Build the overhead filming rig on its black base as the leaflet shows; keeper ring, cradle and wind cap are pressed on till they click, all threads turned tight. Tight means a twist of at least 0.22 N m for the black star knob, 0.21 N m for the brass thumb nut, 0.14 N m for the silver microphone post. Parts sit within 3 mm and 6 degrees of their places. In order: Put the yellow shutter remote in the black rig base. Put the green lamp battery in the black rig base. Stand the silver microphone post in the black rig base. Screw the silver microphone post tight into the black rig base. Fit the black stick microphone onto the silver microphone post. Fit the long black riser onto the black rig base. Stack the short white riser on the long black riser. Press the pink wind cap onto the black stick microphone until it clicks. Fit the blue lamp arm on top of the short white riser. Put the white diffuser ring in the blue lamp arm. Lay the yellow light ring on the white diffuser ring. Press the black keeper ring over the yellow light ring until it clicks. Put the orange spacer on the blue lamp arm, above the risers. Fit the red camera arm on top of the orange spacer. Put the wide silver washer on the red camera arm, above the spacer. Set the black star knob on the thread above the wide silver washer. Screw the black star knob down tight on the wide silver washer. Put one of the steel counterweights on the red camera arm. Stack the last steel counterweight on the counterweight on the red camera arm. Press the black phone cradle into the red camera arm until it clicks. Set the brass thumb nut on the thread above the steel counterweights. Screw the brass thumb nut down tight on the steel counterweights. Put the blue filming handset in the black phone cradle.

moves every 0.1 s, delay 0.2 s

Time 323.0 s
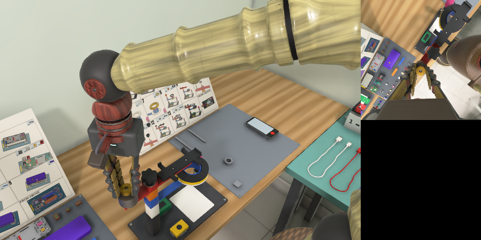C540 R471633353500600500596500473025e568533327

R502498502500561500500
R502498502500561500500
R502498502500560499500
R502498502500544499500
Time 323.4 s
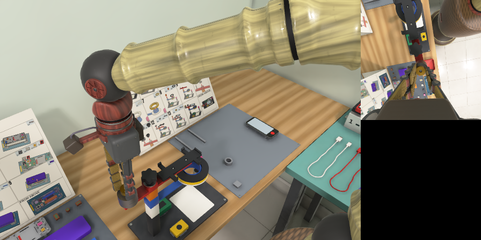C540 R471633353500600499555500416025e568533327

R502498502501522500500
R502498502501506500500
hold
hold
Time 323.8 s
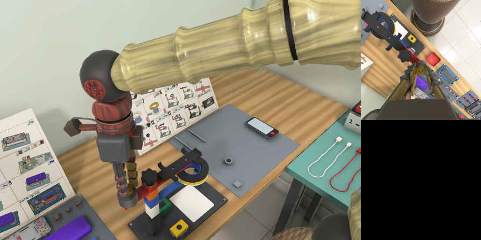C540 R470633353500600500498500400025e568533327

R501498500500500500500
hold
hold
hold
hold
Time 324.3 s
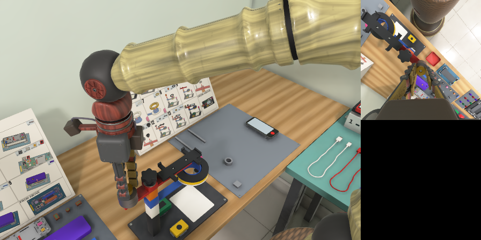C540 R470633353500600500497500400025e568533327

hold
hold
hold
R501498499500500500510
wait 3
R502499500
hold
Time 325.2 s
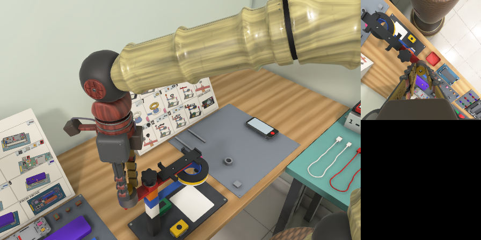C540 R470633353500600500497500400027e568533327

R502499501500499500500
R502498501501482500500
R502498502501459500500
R503497501500444500500
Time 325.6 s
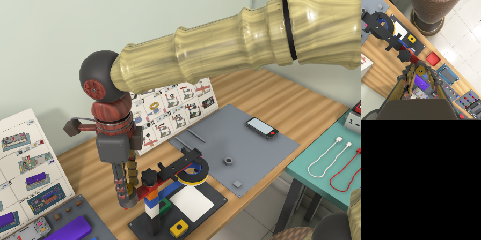C540 R470633353500600500497500400036e568533327

R502498501500441500500
R502498500500441500500
R501499500500440500500
R502498500500440500500
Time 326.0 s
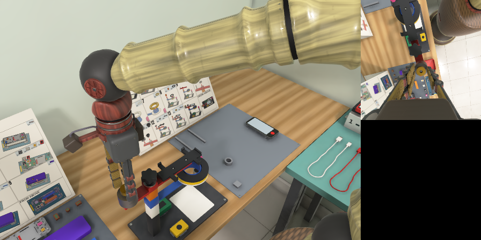C540 R471633353500600500551500414036e568533327

R501498500500440500500
R502498500500440500500
R501499500500440500500
R502499500500441500500
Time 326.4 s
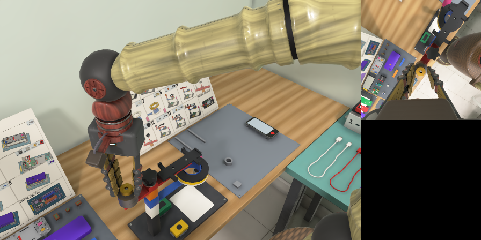C540 R471633354500600500599500489036e568533327

R502498500500441500500
R502498500500440500500
R501498500500440501500
R501499500500440500500
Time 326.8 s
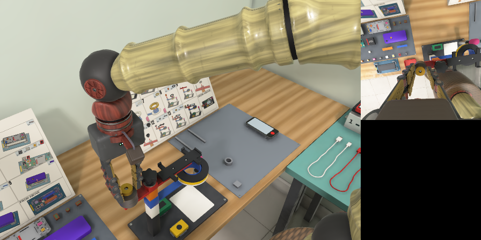C540 R471633354500600500575500566036e568533327

R501498500500441500500
R501498500500440500500
R501498500500440501500
R502499500501440501500
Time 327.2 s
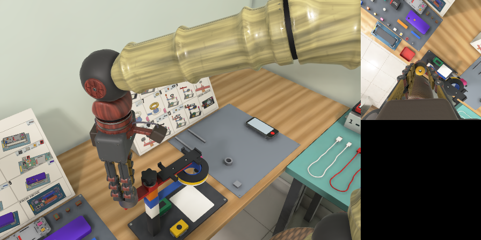C540 R471633354500600500513500599036e568533327

R502499500501441500500
R502498500500441500500
R501498500500440500500
R501498500500440500500
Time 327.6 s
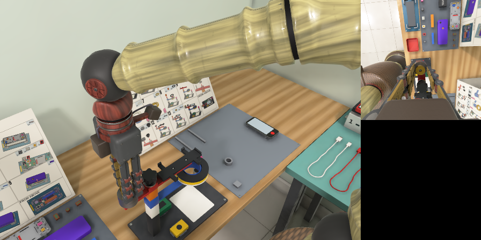C540 R471633354500600500436500576036e568533326

R502499499500440500500
R502498499500441500500
R502498500500440501500
R501498500500440501500
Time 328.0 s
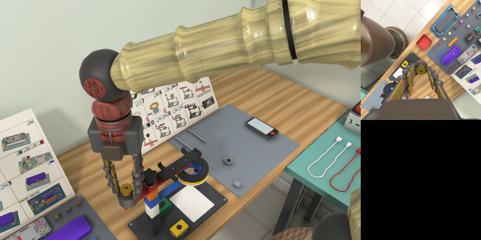C540 R471633354500600500400500504036e568533327

R501499500500442500500
R501499500500459500500
R501498500500481500500
R502498500
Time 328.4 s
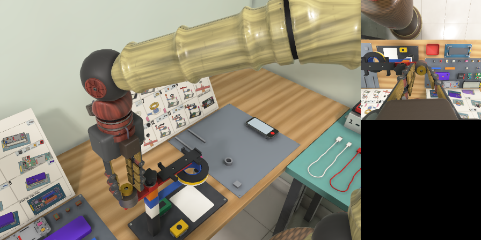C540 R471633354500600500436500423036e568533327

hold
hold
R502498500500500501482
hold
hold
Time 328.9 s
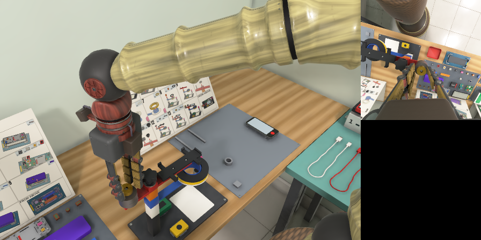C540 R471633354500600500450500413036e568533327

R501499500
hold
hold
hold
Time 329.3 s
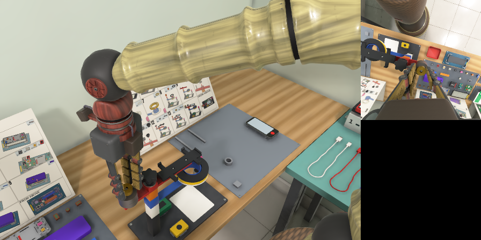C540 R471633353500600500450499413027e568533326

hold
R502499502501509500500
R502499502501530499500
R502499502500549499500
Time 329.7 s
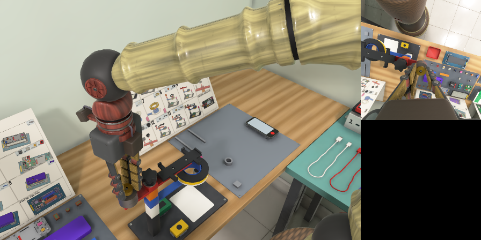C540 R471633353500600499450499413026e568533326

R502499502500559500500
R502499502501560500500
R502499502501560500500
R502499502500560500500
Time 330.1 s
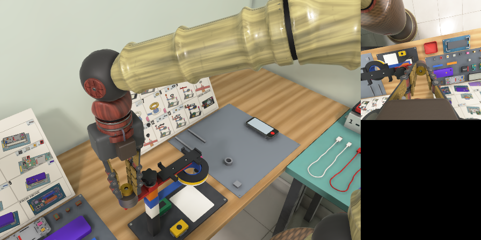C540 R470633353500600499417500444025e568533327

R503499502500561499500
R503499502500561499500
R503499502500561499500
R503499502500561500500
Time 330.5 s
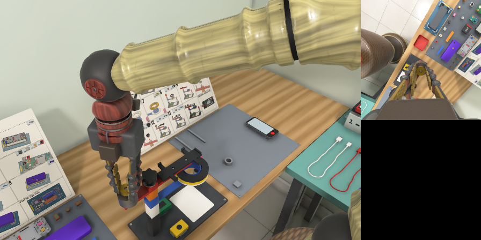C540 R470633353500600500405500533025e568533327

R503499501500560500500
R503499501500560499500
R503499501500561499500
R503499501500561499500
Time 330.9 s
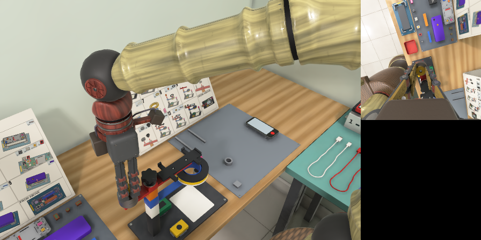C540 R470633353499600500460500592025e568533327

R503499501500560500500
R502499501500560500500
R502499501500561500500
R502498501500561500500
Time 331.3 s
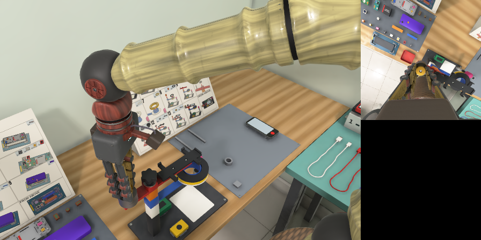C540 R470633353500600500540500592025e568533326

R502498501500561500500
R502498501500560500500
R502498501500560500500
R502498501500560500500
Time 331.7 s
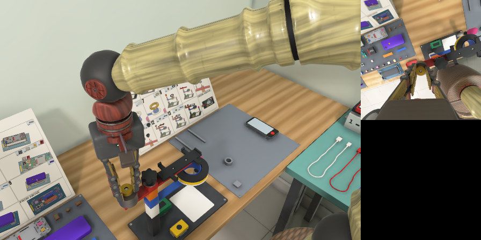C540 R471633353500600500595500532025e568533326

R502499501500561500500
R502499501500561500500
R502499501500561500500
R502499502500561500500
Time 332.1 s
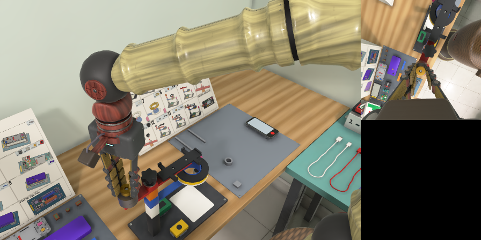C540 R471633353500600500588500452025e568533326

R502499502500560500500
R502499502500552500500
R502498502500531500500
hold
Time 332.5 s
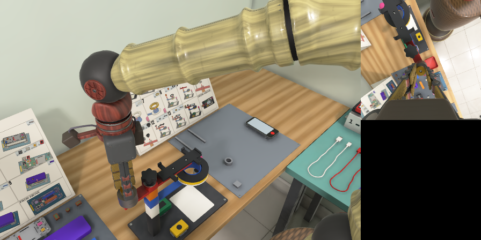C540 R471633353500600500524500403025e568533327

hold
R502498500
hold
hold
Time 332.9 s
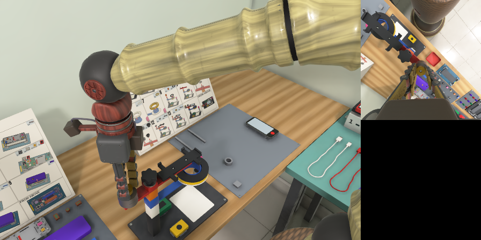C540 R471633353500600500498500400025e568533327

hold
R502498500
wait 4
R502498500500500500510
hold
hold
hold
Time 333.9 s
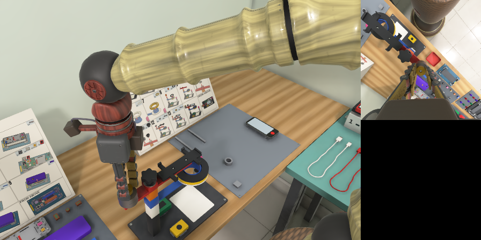C540 R471633353500600500498500400025e568533326

hold
hold
R501499500500491500500
R501499501500470500500
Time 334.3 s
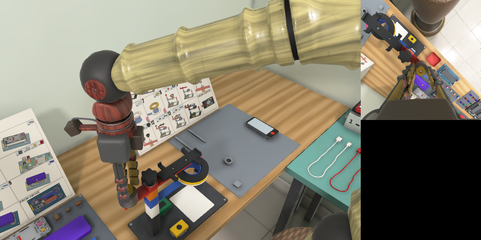C540 R471633353500600500498500400036e568533326

R502499502500452500500
R502498502500445500500
R502498501500444501500
R501498500500443501500
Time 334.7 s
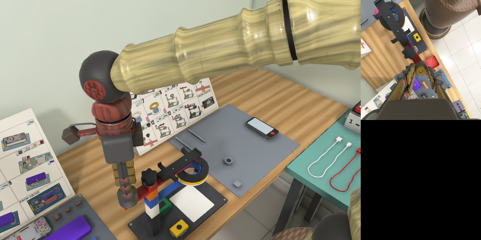C540 R471633353500600500523500403036e568533327

R501499499500443500500
R501499499500444500500
R501498500500444500500
R502498500500443500500
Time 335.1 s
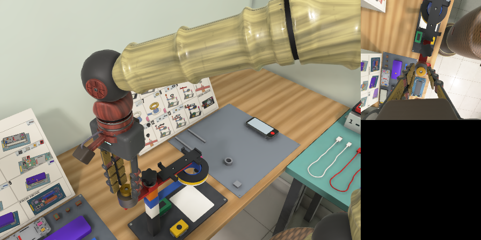C540 R471633354500600500590500456036e568533327

R502498500501443500500
R502499500500444500500
R501498500500444500500
R501498500500444500500
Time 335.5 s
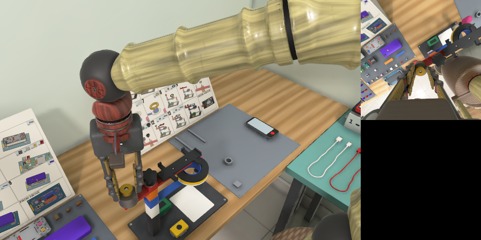C540 R471633354500600500595500532036e568533327

R501498500500443501500
R502499500500443500500
R502499500500443500500
R501498500501444500500
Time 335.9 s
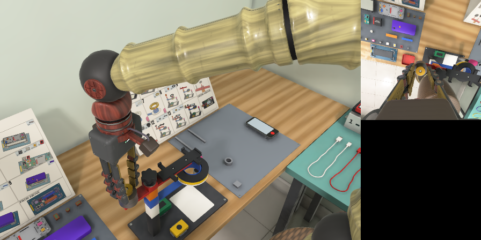C540 R471633353500600500545500589036e568533327

R501498500500444501500
R502498500500444500500
R502499500500443500500
R501498500500443500500
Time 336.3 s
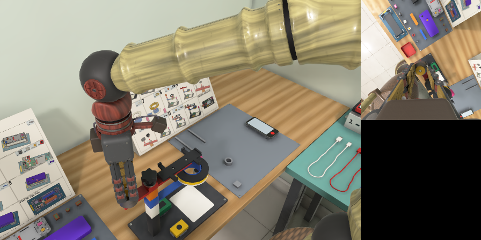C540 R471633354500600500469500595036e568533327

R501498500500444501500
R502498500500444501500
R502499500501443500500
R502499500501443500500
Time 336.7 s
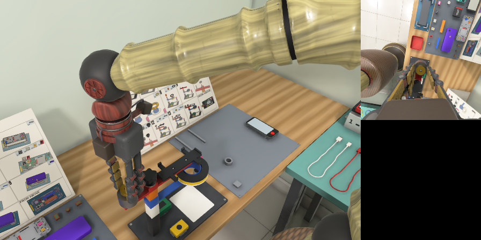C540 R471633354500600500411500546036e568533327

R501499500500444500500
R501498500500444500500
R501498500500453500500
R502498499500474501500
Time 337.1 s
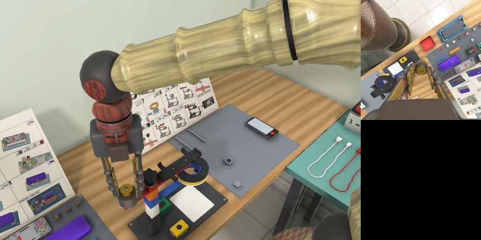C540 R471634354500600500405500470036e568533327

hold
R502498500500499500500
R501498500500500500500
R501499500500500500482
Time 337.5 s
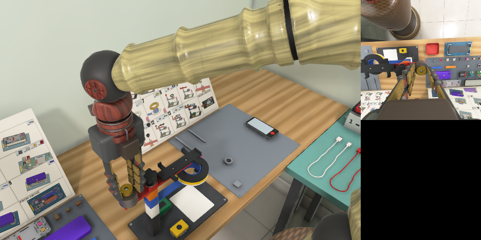C540 R471633353500600500426500433036e568533326

hold
R502498500
hold
R501498500
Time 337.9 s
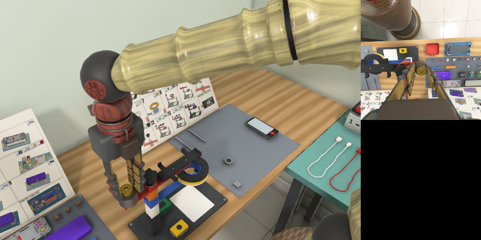C540 R471634354500600500426500433036e568533327

hold
hold
hold
hold
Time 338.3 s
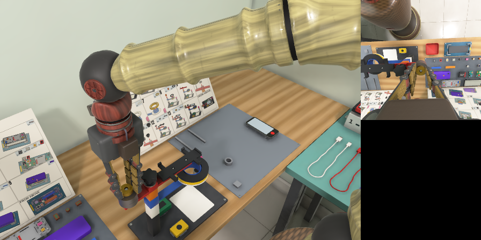C540 R470633353500600500426500433027e568533327

hold
R503498501500503500500
R503498501500520500500
R503498501500540500500
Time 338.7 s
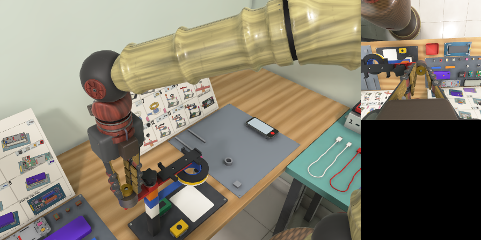C540 R470633353500600500426500433026e568533327

R503498501500553500500
R503498501500557499500
R502498501500557499500
R502498501500557500500
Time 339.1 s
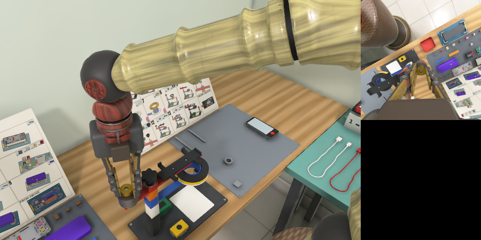C540 R470633353500600500402500481025e568533326

R502498501500557500500
R502498501500557500500
R502498501500557500500
R502498501500557500500
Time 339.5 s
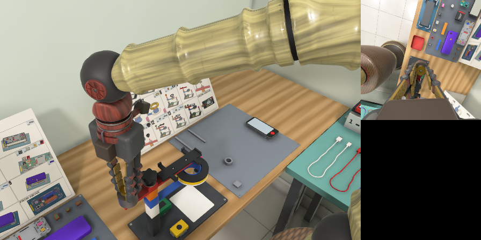C540 R471634353500600500417500555025e568533326

R502498501500557500500
R502498501500557500500
R502498501500557500500
R502498501500557500500
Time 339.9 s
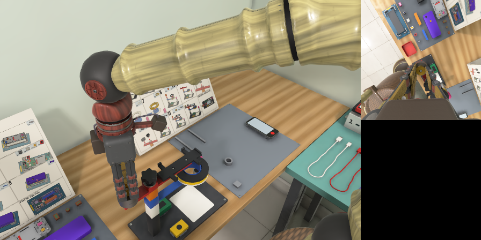C540 R471634353500600500470500595025e568533326

R502498501500557500500
R502498502500556500500
R502498502500548500500
R502498502500538500500
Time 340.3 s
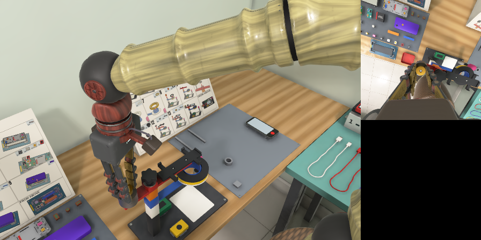C540 R471634353500600500554500584025e568533327

R502498502500531501500
R502498502500529501500
R502498502500529500500
R502498502500529500500
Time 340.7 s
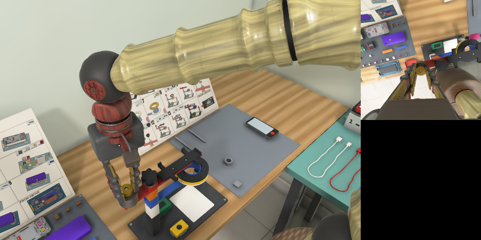C540 R471634353500600500586500551025e568533327

R502498502501529500500
R502498502501528500500
R502498502501528500500
R502498502501528500500
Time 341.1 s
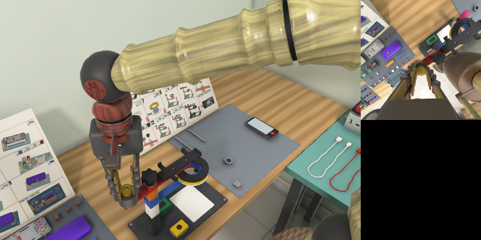C540 R471634353500600500600500509025e568533327

R502498502500523500500
R502498502500516500500
R502498500500496500500
hold
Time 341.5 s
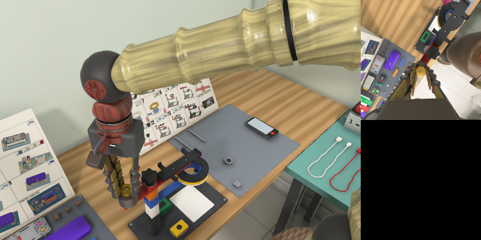C540 R471634353500600499598500479025e568533327

hold
R502498500501499500490
hold
R502498500500502500500
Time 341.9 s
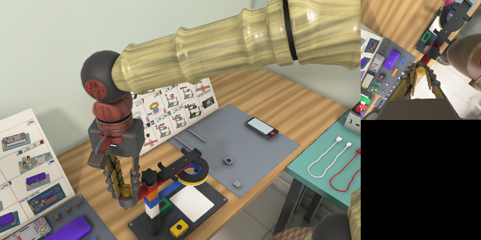C540 R471634353500600499598500482025e568533327

R502498500500509500500
R502498500500516500500
R502498500500520500500
R502498500500521500500
